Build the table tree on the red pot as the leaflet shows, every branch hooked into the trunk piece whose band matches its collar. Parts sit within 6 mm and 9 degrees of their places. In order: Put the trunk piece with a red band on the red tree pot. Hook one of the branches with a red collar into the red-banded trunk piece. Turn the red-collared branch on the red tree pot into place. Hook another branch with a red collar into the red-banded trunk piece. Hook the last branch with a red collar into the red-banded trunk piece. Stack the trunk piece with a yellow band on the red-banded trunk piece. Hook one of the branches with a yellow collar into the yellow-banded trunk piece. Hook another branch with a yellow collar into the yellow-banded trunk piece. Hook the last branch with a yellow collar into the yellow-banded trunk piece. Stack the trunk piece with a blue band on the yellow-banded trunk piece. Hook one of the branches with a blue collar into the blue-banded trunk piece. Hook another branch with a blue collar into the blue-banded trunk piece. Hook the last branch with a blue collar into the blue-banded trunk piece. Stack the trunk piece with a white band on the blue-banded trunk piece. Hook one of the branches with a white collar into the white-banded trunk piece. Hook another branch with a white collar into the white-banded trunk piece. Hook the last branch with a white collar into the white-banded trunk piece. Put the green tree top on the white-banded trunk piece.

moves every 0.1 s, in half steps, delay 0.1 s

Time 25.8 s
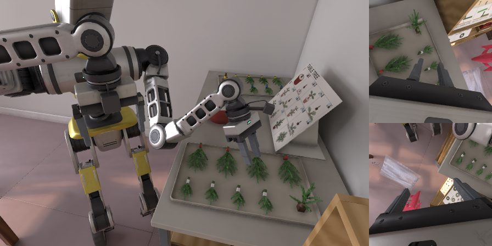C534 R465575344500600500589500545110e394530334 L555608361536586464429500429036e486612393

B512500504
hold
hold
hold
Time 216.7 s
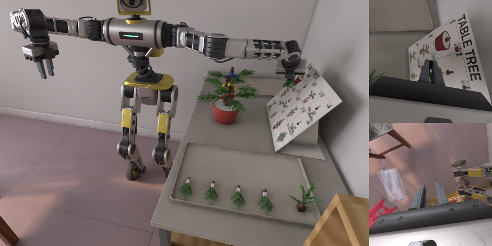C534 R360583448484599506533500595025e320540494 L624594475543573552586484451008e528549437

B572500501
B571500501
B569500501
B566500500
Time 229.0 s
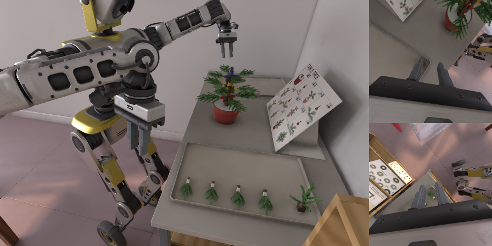C534 R475583344489599487422500563025e414541324 L564596559512589455404499473036e531534520

L513608543494496497500e476574578
L509602521
L507588505500498498500
L506564497
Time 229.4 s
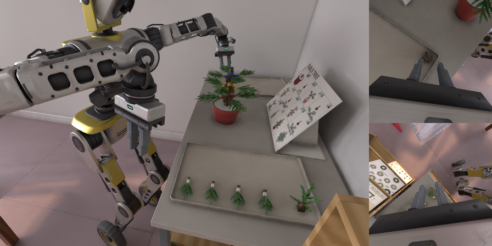C534 R475583344489599487422500563025e414541324 L566618567514586452404499471036e527548532

L504542498
L502520498
L500506500
hold
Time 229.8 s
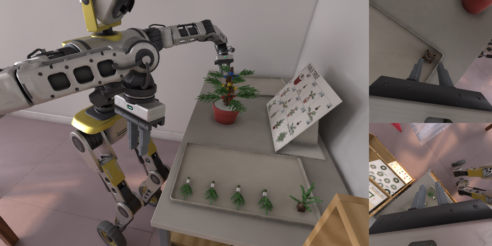C534 R475583344489599487422500563025e414541324 L567625566515587452404500470036e527552533

L500500500
L500502498
L503512494
L508526487
L510536481
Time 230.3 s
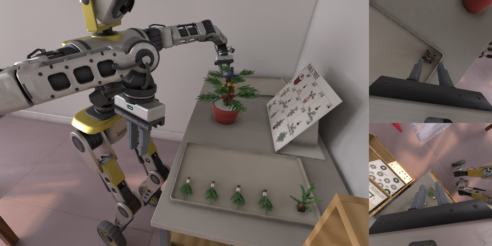C534 R475583344489599487422500563025e414541324 L567627565515587452404500470036e528553532

L509542477
L509542477
L508538481
L504526487
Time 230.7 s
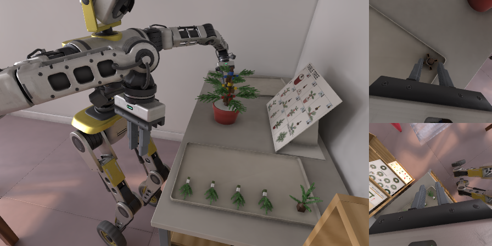C534 R475583344489599487422500563025e414541324 L569635561515587452404500470036e529556530

L503516492
L501508494
hold
hold
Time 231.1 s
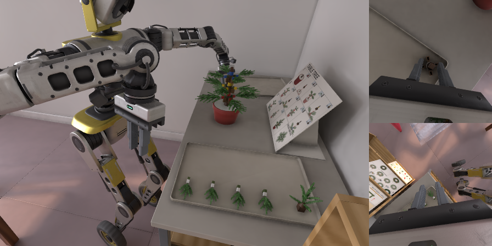C534 R475583344489599487422500563025e414541324 L569639559515587452404500470036e529558529

L502500502500500500464
hold
L500500500
hold
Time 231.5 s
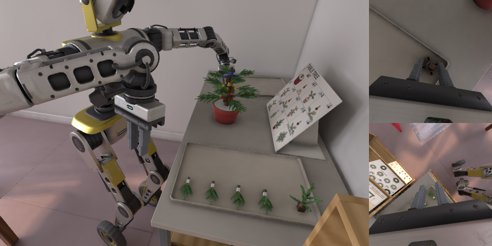C534 R475583344489599487422500563025e414541324 L570639559515587452404500470036e529559530

hold
hold
hold
hold
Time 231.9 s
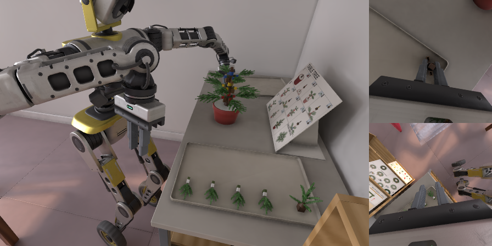C534 R475583344489599487422500563025e414541324 L570639559515587452404500470017e529559529

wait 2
L500482500
L500458500500502500500
L499428496502508500500
L497406492504514499500
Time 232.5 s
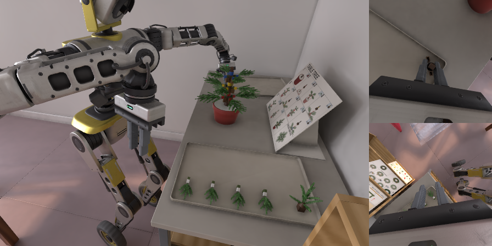C534 R475583344489599487422500563025e414541324 L569631559514587452404500473017e531553527

L496392482506526499500
L495388474508538501500
L493388463508542501500
L494392452506544501500e507436443
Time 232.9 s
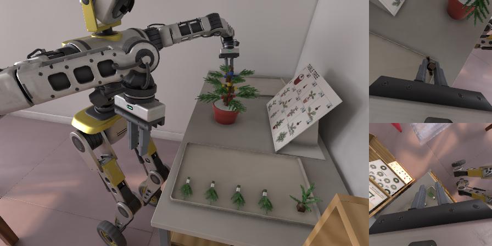C534 R475583344489599487422500563025e414541324 L569607553503590456400502496017e534539516

L492398438504544501500
L491406429502544504500
L492416418502544504500e496446424
L493424410501546504500e485438427
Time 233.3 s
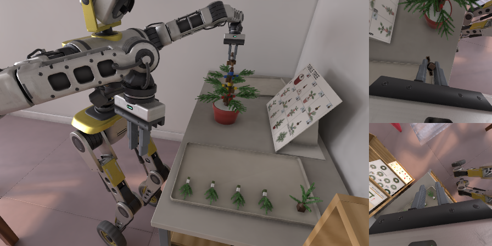C534 R475583344489599487422500563025e414541324 L567586539488591460404500529017e534526501

L490432403498544502500e482446424
L491438398499544504500e477450426
L491442396497544504500e471454433
L491442398495544505500e472462437
